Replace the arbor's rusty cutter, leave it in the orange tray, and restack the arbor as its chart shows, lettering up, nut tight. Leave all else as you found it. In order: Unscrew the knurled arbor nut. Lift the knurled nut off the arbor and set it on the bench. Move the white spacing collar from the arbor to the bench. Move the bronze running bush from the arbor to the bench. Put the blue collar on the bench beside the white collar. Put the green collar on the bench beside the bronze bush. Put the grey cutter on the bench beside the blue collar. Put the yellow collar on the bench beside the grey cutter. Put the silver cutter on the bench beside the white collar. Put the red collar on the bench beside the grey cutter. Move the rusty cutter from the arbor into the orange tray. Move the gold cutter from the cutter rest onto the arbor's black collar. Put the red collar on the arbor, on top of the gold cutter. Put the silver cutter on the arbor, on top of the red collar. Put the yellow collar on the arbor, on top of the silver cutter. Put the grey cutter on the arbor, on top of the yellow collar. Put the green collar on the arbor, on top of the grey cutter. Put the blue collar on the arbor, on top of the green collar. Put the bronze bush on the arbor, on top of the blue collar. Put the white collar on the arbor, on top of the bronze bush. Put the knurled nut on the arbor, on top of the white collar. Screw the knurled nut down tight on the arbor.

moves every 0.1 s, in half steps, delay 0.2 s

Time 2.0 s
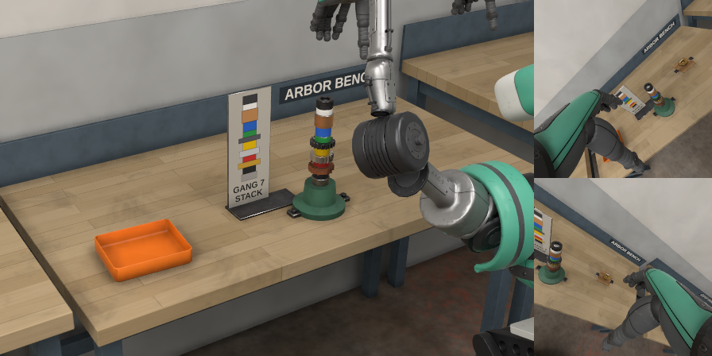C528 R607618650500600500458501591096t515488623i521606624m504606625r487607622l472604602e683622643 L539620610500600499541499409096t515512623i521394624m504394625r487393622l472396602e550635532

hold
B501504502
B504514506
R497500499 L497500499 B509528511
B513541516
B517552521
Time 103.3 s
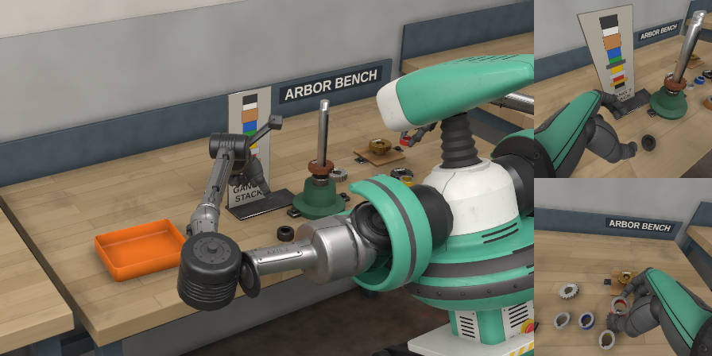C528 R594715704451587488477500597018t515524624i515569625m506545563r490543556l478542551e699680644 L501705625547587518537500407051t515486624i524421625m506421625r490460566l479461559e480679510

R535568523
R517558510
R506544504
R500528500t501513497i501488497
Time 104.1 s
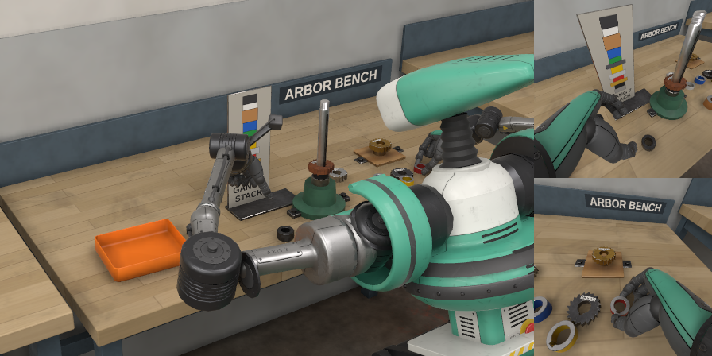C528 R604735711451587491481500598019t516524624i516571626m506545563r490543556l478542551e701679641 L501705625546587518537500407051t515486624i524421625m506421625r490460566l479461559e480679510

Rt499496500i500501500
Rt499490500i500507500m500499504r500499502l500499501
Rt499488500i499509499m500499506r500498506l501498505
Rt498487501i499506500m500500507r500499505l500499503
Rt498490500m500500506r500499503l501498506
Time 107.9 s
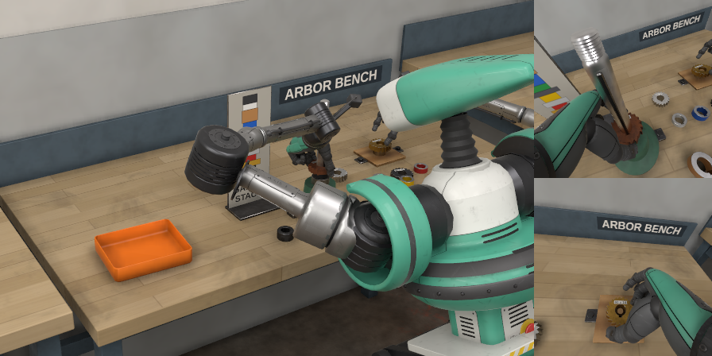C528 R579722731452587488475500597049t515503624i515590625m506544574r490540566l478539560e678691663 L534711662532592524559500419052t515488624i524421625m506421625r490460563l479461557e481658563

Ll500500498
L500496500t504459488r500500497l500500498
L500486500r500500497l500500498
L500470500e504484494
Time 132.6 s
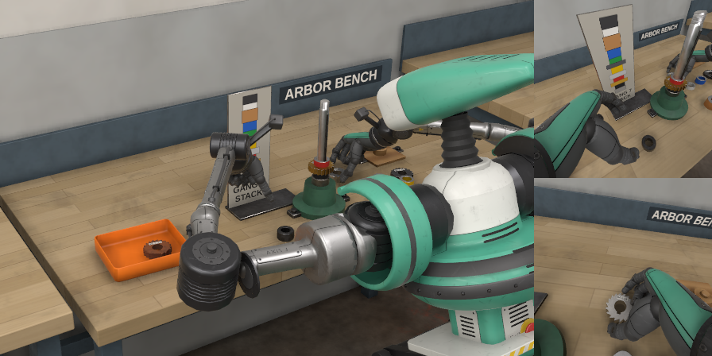C528 R548734700453587483466500594037t515510625i515580625m507543574r490540566l478539559e664695669 L501705625546587518537500407069t515495624i524412625m506411625r490460566l478461560e480680510

Rt499504500i500500501
Ri500501500
Rt499501500i500498500
Rt500509499i501489498m500500499r500500499l501500499
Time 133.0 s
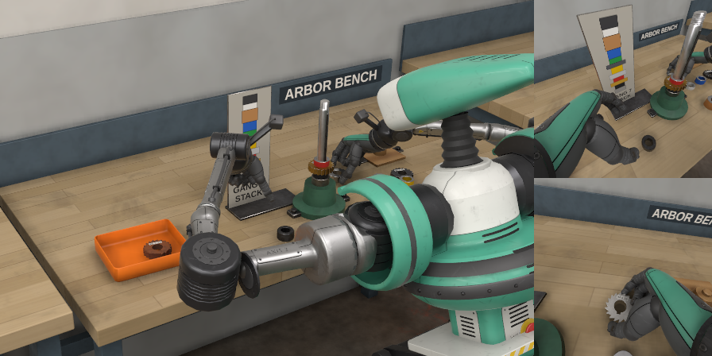C528 R548735700453587483466500594034t516512625i515577626m507543574r490540566l478539559e664695669 L501705625546587519537500407069t515495624i524412625m506411625r490460566l478461560e480680510

R501500502t501518497i502481496m500500497r500500497l501500497
Rt501524496i503477495
R500498500m500500497r500500497
R500492500t500525496i502477495m500500497r500500497l501500498
R500480500m500500497l501501498
R500460500t501525495m500500497r500500497l501501498
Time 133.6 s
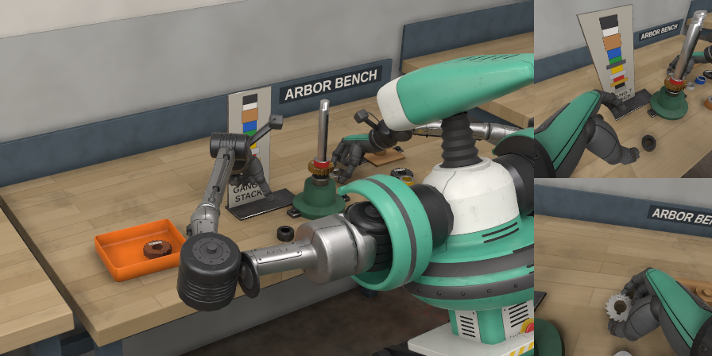C528 R549735700454587483466501594031t516513624i516574625m507543570r490540563l479539557e664694669 L501705625546587519537500407069t515495624i524412625m506411625r490460566l478461560e480680510

R499436498i503477494m500500497r500500497l500500498
R497416493500498500500
R495406487500496500500t503524496m500500497r500501497l500500498
R494402479500496500500
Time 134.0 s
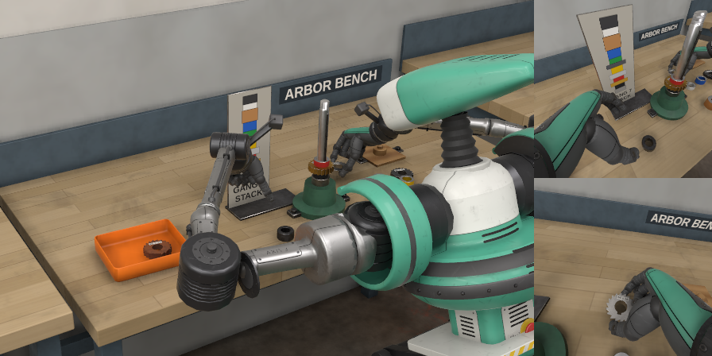C528 R548726700453587483466500594031t515514624i514575625m507544567r490540559l479540554e664691669 L501705625546587518537500407069t515495624i524412625m506411625r490460566l478461560e480680510

R491396471500494500500
R488394466500494500500m500501498r499501499l500501499
R487394467500492500500e476460510
R487394467500492500500e473458509
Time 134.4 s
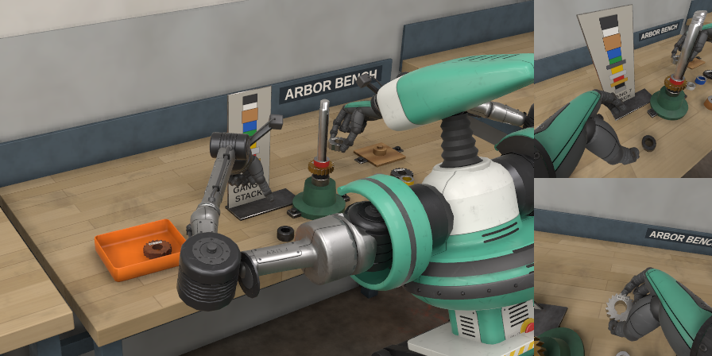C528 R547706695454587481463500593031t516513624i515575625m507544564r490541557l479540552e661685671 L501705625546587518537500407069t515495624i524412625m506411625r490460566l478461560e480680510

R487394467500492500500t501525495r500501499l500501499e471458507
R488392466500494500500
R488394466500494500500
R484398461500492500500
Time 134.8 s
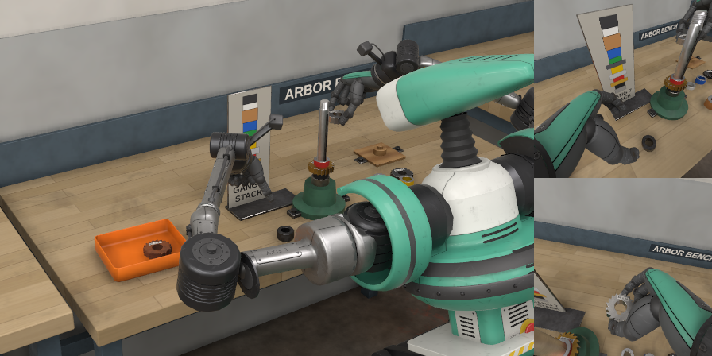C528 R544686689455587479458500591031t516513624i515575625m507545563r490542556l478542551e655677672 L501705625546587518537500407069t515495624i524412625m506411625r490460566l478461560e480680510

R481406454500492500500
R478422440500494500500
R473448427500494500500
R471474423
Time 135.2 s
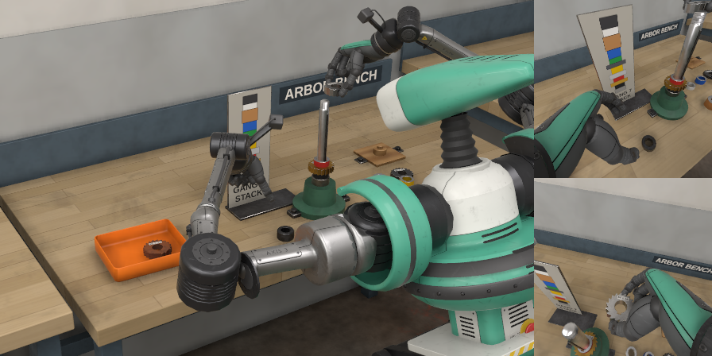C528 R541666680456587477454500589031t515514624i515575625m507545563r490542556l478542551e646668673 L501705625546587518537500407069t515495624i524412625m506411625r490460566l478461560e480680510

R472494429501496502500
R478508446
R487518468498498501500
R497518486
